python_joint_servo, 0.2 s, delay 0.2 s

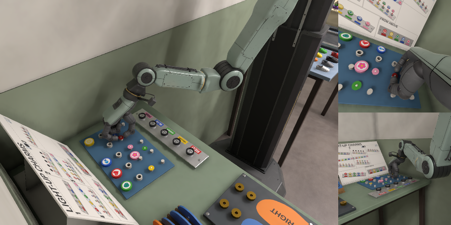R joints 32 20 88 10 -72 -4, 643 -280 835, 5 11 -99, 90 -43 -1, 8, tips 22 37 128, 24 76 130, 8 52 90, -13 48 80. Torso joints 649. Camera 1038 282 1535, -58 -48 -65, -65 76 1
arm.servo_j([0.559, 0.347, 1.533, 0.176, -1.253, -0.076])
arm.gripper.move(0.008)
arm.move_thumb(0.022, 0.037, 0.128)
arm.move_index(0.024, 0.076, 0.130)
arm.move_middle(0.008, 0.052, 0.090)
arm.move_ring(-0.013, 0.048, 0.080)
torso.move(0.649)

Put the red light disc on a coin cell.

arm.servo_j([0.558, 0.345, 1.525, 0.176, -1.240, -0.077])
arm.gripper.move(0.004)
arm.move_thumb(0.022, 0.037, 0.129)
arm.move_index(0.024, 0.071, 0.131)
